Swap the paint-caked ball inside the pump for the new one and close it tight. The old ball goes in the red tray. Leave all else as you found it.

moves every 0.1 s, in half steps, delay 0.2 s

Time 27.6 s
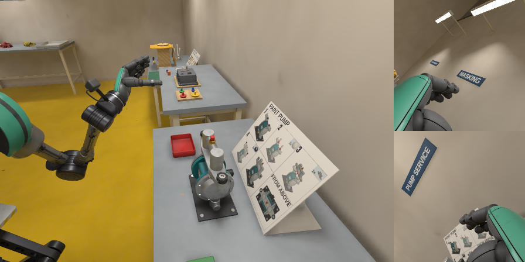C533 R477572271499491600599483500096t515488623i521606624m504606625r487607622l472604602e382626225 L463544409590486542544542421096t515512623i521394624m504394625r487393622l472396602e381628391

hold
B502503503
B508512509
B516523518
B522534526
B528543533
B532549538
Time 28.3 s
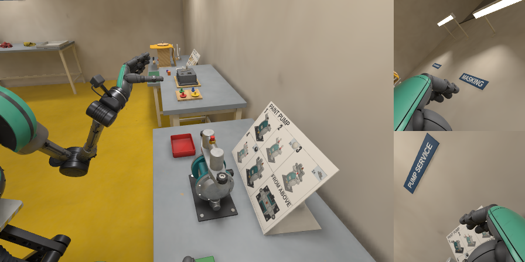C533 R485572285494491599598483504096t515488623i521606624m504606625r487607622l472604602e392626235 L464543422588486546548542423096t515512623i521394624m504394625r487393622l472396602e383628401

B533552541
B533553541
R497498500 B532550538
B528544534
B523536528
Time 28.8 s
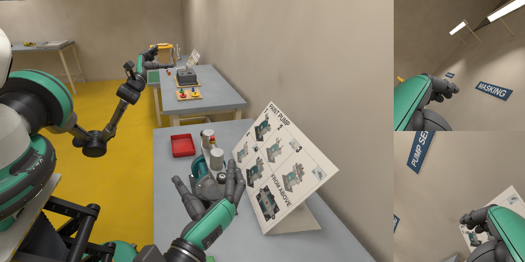C533 R505573332480491598597483518096t515488623i521606624m504606625r487607622l472604602e420626268 L465544465580486558558542430096t515512623i521394624m504394625r487393622l472396602e388628431

B517525520
B509513511
hold
hold
hold
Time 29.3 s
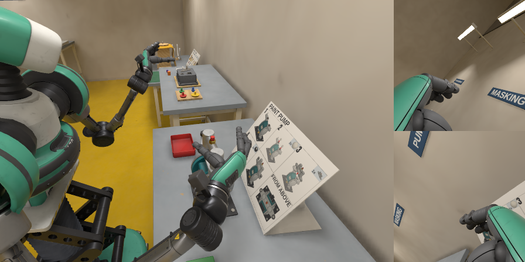C533 R511573353474491596595483525096t515488623i521606624m504606625r487607622l472604602e430626284 L463544483576486563562542434096t515512623i521394624m504394625r487393622l472396602e388628444

hold
hold
hold
hold
hold
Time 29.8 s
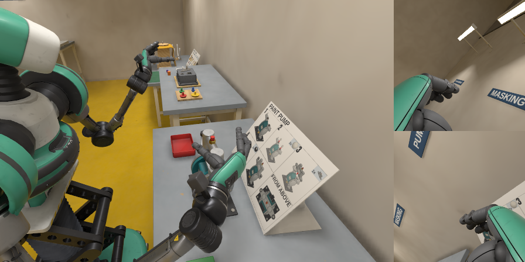C533 R511573353474491596595483524096t515488623i521606624m504606625r487607622l472604602e430626284 L462544483576486563562542434096t515512623i521394624m504394625r487393622l472396602e388628444

hold
hold
E497502
E479510
E449525
E416541
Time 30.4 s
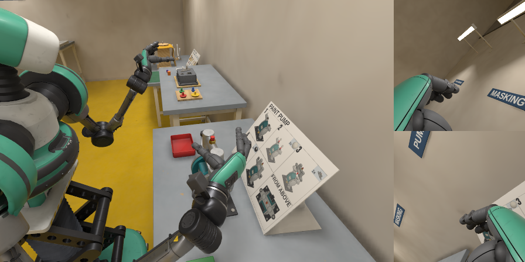C533 R511573353474491596595483524096t515488623i521606624m504606625r487607622l472604602e430626283 L462544483576486563562542434096t515512623i521394624m504394625r487393622l472396602e388628444

E393553
E387556
E402549
E434533
hold
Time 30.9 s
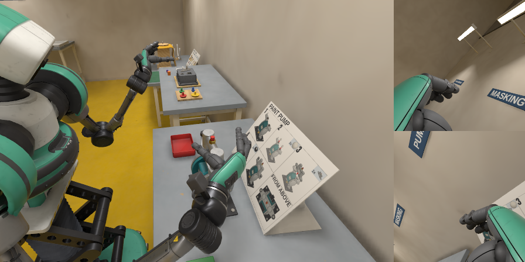C533 R511573353474491596595483524096t515488623i521606624m504606625r487607622l472604602e430626283 L462544483576486563562542434096t515512623i521394624m504394625r487393622l472396602e388628444

hold
hold
hold
hold
hold
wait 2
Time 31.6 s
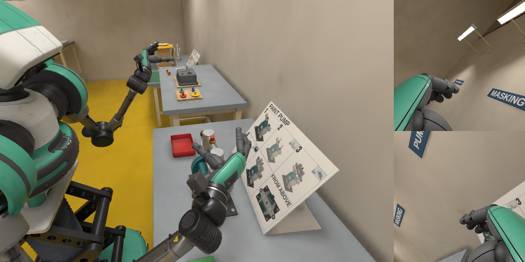C533 R511573353474491596595483524096t515488623i521606624m504606625r487607622l472604602e430626283 L462544482576486563562542434096t515512623i521394624m504394625r487393622l472396602e388628444

Li501500500m501500500r500516501l500505502
Li502500500r500543492l502529507
Lm502500500r502563465l506558492
Li502500500r503550448l507560464
Lr503524456l505535455
Lr501504478l501509465
Ll500500488
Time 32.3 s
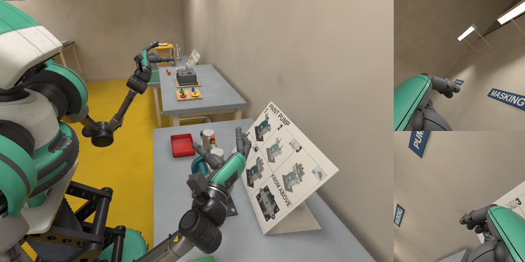C533 R511573353474491596595483524096t515488623i521606624m504606625r487607622l472604602e430626283 L462544482576486563562542434096t515512623i524395624m506394625r490460575l479462575e388628444

Lr500500496l501500495
Ll501500497
Ri501500500m501500500r500484501l500495502 Lr500500498l500499497
Ri502500500r500456492l502471507 Lr500500499
Rm502500500r502437465l506442492
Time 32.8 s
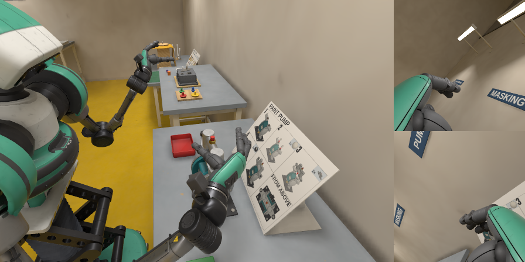C533 R511573353474491596595483524096t515488623i521606624m504606625r487604622l472603603e430626283 L462544482576486563562542434096t515512623i524395624m506394625r490460567l479461560e388628444

Ri502500500r503451448l507440464
Rr503476456l505465455
Rr501496478l501491465
hold
R500498500t500501500i500496501m500498500r500501496l500500494 Lt500498500i500504501m500502500
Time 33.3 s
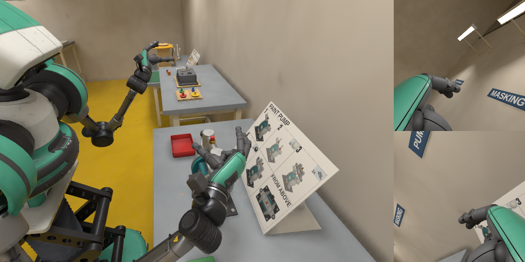C533 R511573353474491596595483524096t515488623i524605624m506606625r490539570l478539565e430626283 L462544482576486563562542434096t515512623i524395624m506394625r490460566l479461559e388628444

R500490498506498503500t500507501i500490501m500493500 L502500500500502502500t500493501i500510501m500507500
R503476494513496508500t500511501i500486501m500488500 L506502499499502504500t500489501i500514501m500512500
R508456491523494518500t500515501i500488500m500488500 L511506498501504508500t500485501i500512500m500512500
R510440490534492525500t500513500i500489500m500488500 L517510497500506510500t500487500i500511500m500512500
R510428488541490530500t500513500i500489500m500488500 L521512496499508514500t500488500i500511500m500512500
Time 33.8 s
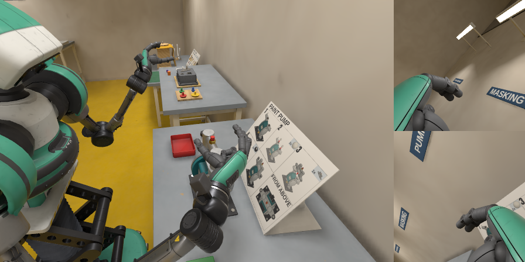C533 R511567351472481594596487526080t515498624i524592626m506595625r490540567l478539560e432626285 L464545482578488562560544433079t515501624i524408626m506405625r490460566l479461559e388627445

R513424484545490533500t500514500i500488500m500488500 L525514496499512516500t500487500i500512500m500512500
R513424482544488535500t500507500i500491500m500488500 L525514495499512518500t500493500i500509500m500512500
R513426484544486535500t500504500m500495500 L523514494499512518500t500496500m500505500
R513430484544486535500t500503500m500495500 L524514492498512520500t500497500m500505500e495492517
R515436483544486535500i500499500 L526516493498512520500t500497500i500501500
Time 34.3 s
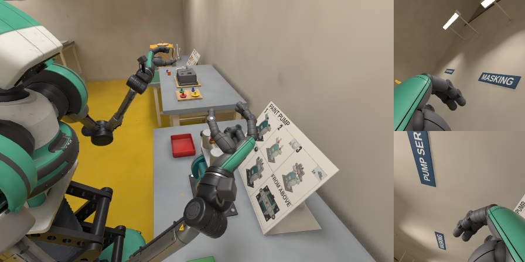C533 R515546347475439575594505534049t515514624i524577626m506579625r490540567l478539560e436625291 L470549481584500554546551428049t515486624i524423626m506422625r490460566l479461559e387627446

R516442481544484535500t500501500i500498500m500498500 L526516491498512520500t500499500i500502500m500501500
R516446479542482534500t501515498i499492499m500492498r500500498l501501499 L524516490500514520500t501485498i499509499m500508498r500499498l500500499
R518452477542480534500t500501500i500499500m500499500r500500499l501500500 L523516488500514520500t500499500i500501500m500501500r500499500l501500500
R518456477542480534500i500502500e514494511 L521516488498514520500i500498500
R520462477542478534500t499494501r500500501e513492506 L521516488498512520500t499506501r500500501l500500501
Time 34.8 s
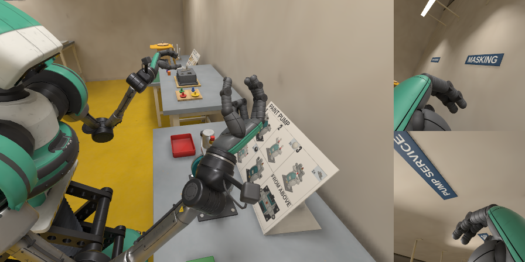C533 R520530340491410543583516553033t516524624i523571625m506572624r490540565l479539559e439623295 L477554478588517544528558423033t516476624i523429625m506428624r490460565l479461559e386625450

R522468480541478534500 L519514485498512520500
R524472480541478534500 L517514483498514520500e503486519
R524478480541476534500 L518516481498514520500e504486521
R524482482541476534500 L516514481500512520500e507486518
R523484484541476534500 L516514481500512520500
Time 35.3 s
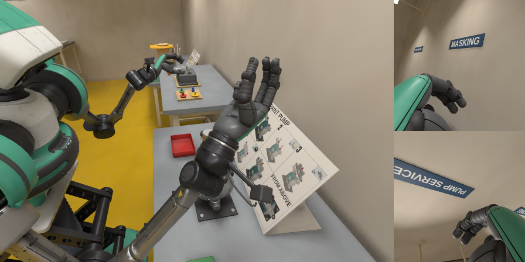C533 R527522333516402507565516574043t515518625i524576625m506575625r490540566l479539560e443620291 L483559473588533533508560420043t515483625i524424625m506425625r490460566l478461560e387622454

R523488484541476534500 L515514476498514520500
R525496484540476536500 L513516474498514520500
R527502487540478536500 L511514474498512520500
R526504491540478536500 L509514473498512520500
R523508496540476536500 L509514473498512520500
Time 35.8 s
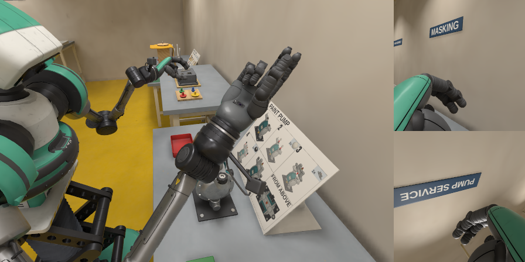C533 R535520329547414480543503590043t515518625i524576625m506575625r490540566l479539560e449606271 L486563467584549523488559420043t515483625i524424625m506425625r490460566l478461560e390619457

R521510498540476536500 L508514469498514520500e516484513
R520514500542478536500 L506514467498514520500
R520516502542480536500 L504514466500512520500
R517522505540480536500 L503514464498512520500
R515522507540482536500 L503514464498514520500
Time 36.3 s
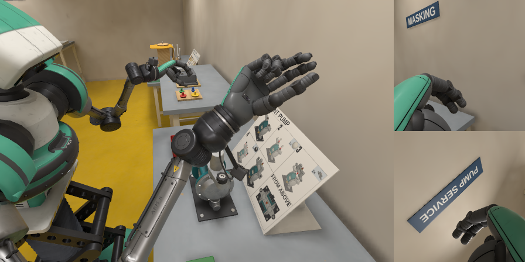C533 R542525328577446466527479594043t515518625i524576625m506575625r490540566l479539560e452600269 L488568458576564513468554422043t515483625i524424625m506425625r490460566l478461560e395616460

R513526508542482536500 L501512462498514520500
R510528510542484538500 L499512459498512520500
R508532512542486538500 L502512458498512520500
R504534513540486538500 L506514458500512520500e532484502
R501538514539488540500 L511514461500512520500
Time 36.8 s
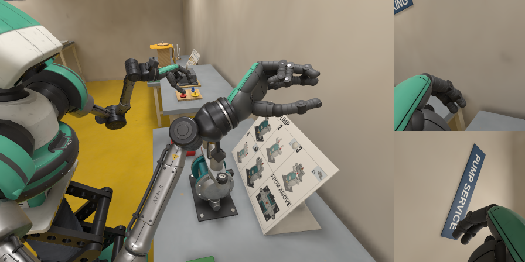C533 R546533330594489467525454585043t515518625i524576625m506575625r490540566l479539560e454600273 L488572447564577505450545426043t515483625i524424625m506425625r490460566l478461560e402613459

R497538514541492542500 L517512462498512520500
R495540515541494542500 L519512461499514518500
R491542515539496542500 L519512461499512518500
R487544516539498544500 L517512461499512518500
R481544515539500544500 L517512461499512518500
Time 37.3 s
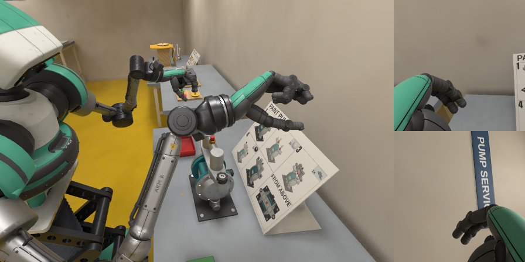C533 R546546335591535479539438568043t515518625i524576625m506575625r490540566l479539560e456603281 L492577437549587498435535432043t515483625i524424625m506425625r490460566l478461560e412610457

R477544514537504543500 L519512463499512518500
R473544511536508545500 L519512463499512518500
R470542509534510547500 L519512463499510516500
R466542506532514547500 L517514464499510516500
R462542505530518546500 L516514466499510516500
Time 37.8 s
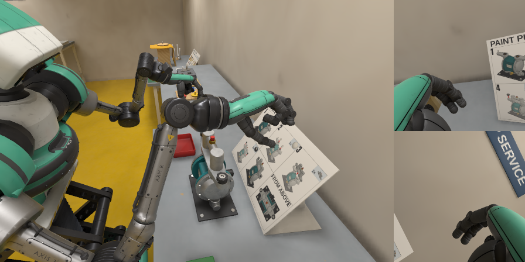C533 R539559338568573494567440544043t515518625i524576625m506575625r490540566l479539560e458606292 L497580427534594493424523439043t515483625i524424625m506425625r490460566l478461560e422607452

R457542502528520546500 L518514469499510516500
R453540500526522546500 L518514471499510514500
R452538493522526545500e508492512 L517514473500510512500
R459530492515524537500e511488498 L512512478500506510500e514490492
R469520492509520528500e508490501 L509508483499504508500
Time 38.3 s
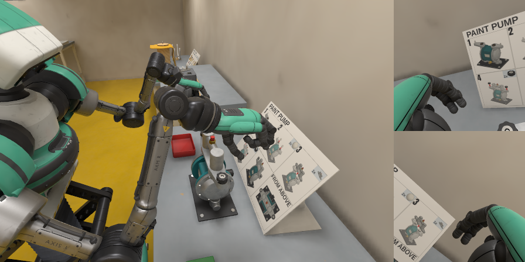C533 R526572339533594507593466516043t515518625i524576625m506575625r490540566l479539560e458606300 L501585418520598490416511447043t515483625i524424625m506425625r490460566l478461560e428604447

R475516493506516521500 L508506489499504506500
R478512498507514520500e509484475 L508506491499504504500
R478518498506516521500e514458413 L508508491499504506500
R479536504507520526500e513448399 L508512487499504506500
R483552513509520526500e506456424 L511514486501504508500
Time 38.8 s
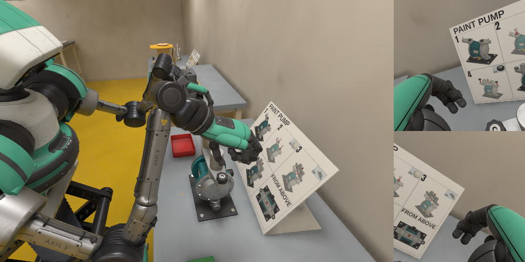C533 R518577338514599510599486499043t515518625i524576625m506575625r490540566l479539560e461601292 L503587415513598488414505450043t515483625i524424625m506425625r490460566l478461560e430603445

R498554530507514518500e504472458 L512514488501504508500
R512546537504506509500e504482480 L511512494499504506500
R514534533e502494498 L507508497
R512522525e501502506 L502506498500502502500
R506510513
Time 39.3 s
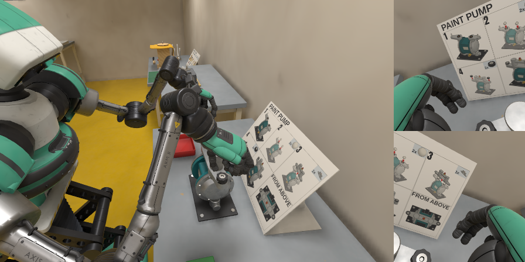C533 R518589345501599514599500488043t515518625i524576625m506575625r490540566l479539560e462595282 L506590413507599487412500453043t515483625i524424625m506425625r490460566l478461560e432602443

L500500498
hold
hold
R495508505t500502500i500498500m500499500 L499506496t500498500i500501500m500501500
R492520513 L496516489
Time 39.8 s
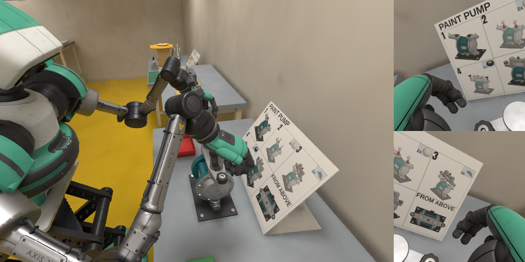C533 R518591347501599514599500489043t515518625i524576625m506575625r490540566l479539560e462595283 L506591412506599487412500453043t515483625i524424625m506425625r490460566l478461560e432602443

R486532520t500501500 L495528481
R485538524 L496534477i500501500
R489538518498500500500 L497534483
R494534511 L498530491
R495528503 L498526498
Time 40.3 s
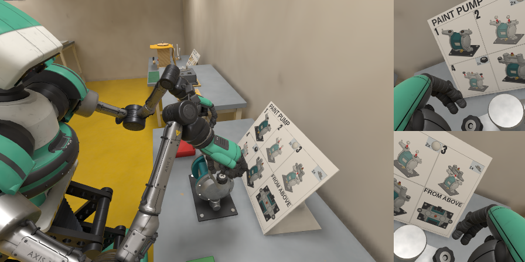C533 R515599351502599514599500489040t515519625i524574625m506574625r490540566l479539560e460599283 L505598408506599487412500453040t515481625i524426625m506426625r490460566l478461560e430606442

R498522500 L500520500
R500512500 L500512500
hold
hold
hold
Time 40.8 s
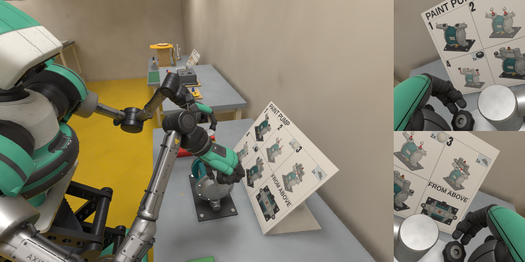C533 R515604352502599514599500489040t515519625i524574625m506574625r490540566l479539560e458601283 L505602408506599487412500453040t515481625i524426625m506426625r490460566l478461560e428608442

R513500496t500501500 L513500508
R526500491 L526500513
R524498472 L533500498
R508498457 L525500476t500496499
R468500466t500507499 L488500457t501491499
R433502490 L449498454t501491499
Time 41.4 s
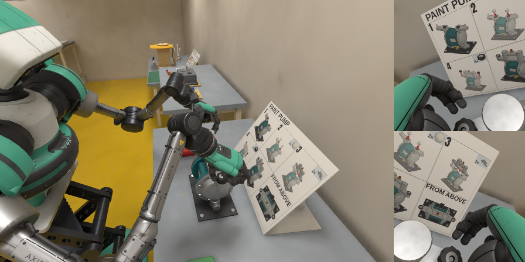C533 R518603348501599513599500489044t515515625i524574625m506574625r490540566l479539560e457601280 L510602408506599487412499453046t514487625i524426625m506426625r490460566l478461560e430607440

R448500517t500501500 L448498484500500498500t500497500
R488498534t500499500 L472498519t500501500
R508498546e521490532 L485502540m499509498
R504498556i502497500 L479502547m498513498
R494498554i502493499 L467500547i500501500m498515497
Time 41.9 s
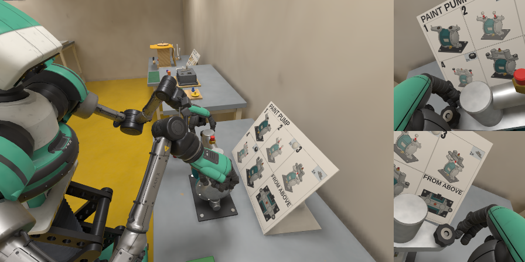C533 R511604348502599514599500488041t515520624i522578626m506574625r490540566l479539560e457602280 L503602403507599488411501454043t515479624i524426625m508415627r490460566l478461560e427610441

R492496545i501492499 L468500543i498507499m498514497
R525496519m501492499 L510498536i498511499m499506499
R561498491i499500500m501489498 L556498529i499511499m500498501
R550500473i499502500 L557500502i500502500m501495501
R514502468m500499500 L531500473i500499500m501495501
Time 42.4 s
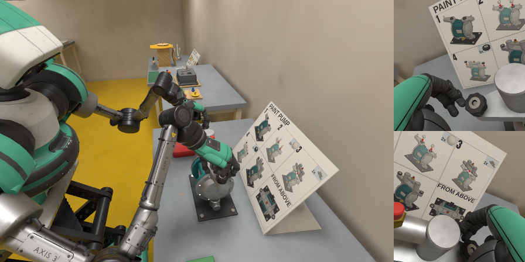C533 R515603357502599513599500489038t515520624i524572625m506575626r490540566l479539560e460600287 L501602415507599488412500453036t515480624i523427625m506431624r490460566l478461560e424609445

R492498466m500502500 L513498464i500497500
R492498464t494504500 L511498465e517492487
R502500458t493506499 L520498467t507496501
R504502456t493507499 L522500469t508494500
R469502472t495509499 L487500461t508491500
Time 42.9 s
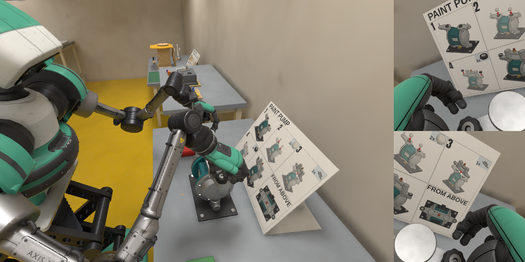C533 R518603350502599514599500489044t518515625i523574625m507573625r490540566l479539560e458601281 L508602409506599488412500453044t510486624i523426625m507426625r490460566l478461560e429607441

R432500496t500502500 L448500460t503493500
R448496519t502499500 L448496486t499499500
R488496534e512496521 L472498519t497502500
R510500545 L485502540m498509498
R506500554 L479500547m497513497
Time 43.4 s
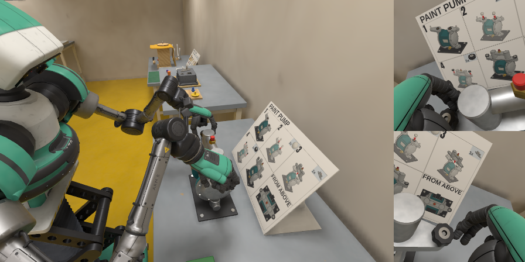C533 R510603346502599513599500488038t514521624i522575625m507574625r490540566l479539560e456602278 L503602402507599487411501454042t517478624i523426625m509416627r490460566l478461560e428609440

R494498556i502493500 L467500547m497515497
R492496545i501492500m500498500 L468500543i499506500m498515497
R525496519i501496500 L510498536i498511500m499506499
R561498491i500501500m500490499 L556498529i499511499m500498501
R549500475 L557500502i500503500m501495502
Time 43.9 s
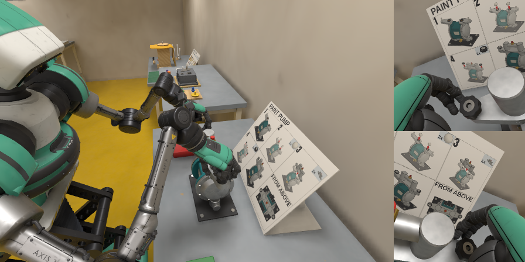C533 R512604358501599513599500489041t515520624i524572625m507580626r490540566l479539560e460601287 L499602413507599488412500453038t515480624i524423626m506431624r490460566l478461560e423610446

R514502470m500499500 L531502473i500499500m501495501
R492498466m500501500 L512498466
R492498464t495504500m500502500 L511498465t505498500i500498500
R504500458t493505500 L520498467t507496500
R506502456t494507500 L522500468t509494500
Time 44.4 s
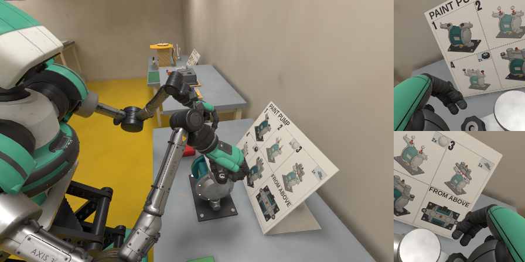C533 R518603352501599513599500489043t520516625i524574625m506573625r490540566l479539560e459601283 L508602411506599487412500453042t509484624i524427625m507426625r490460566l478461560e428608442

R469502470t495508499e482504464 L488500463t507491500
R432500496t500502500 L448500460t503495500
R448498519t502499500 L448496486t499500500e484512509
R488496534 L472496519t497502500
R510498547 L484500542m498508499
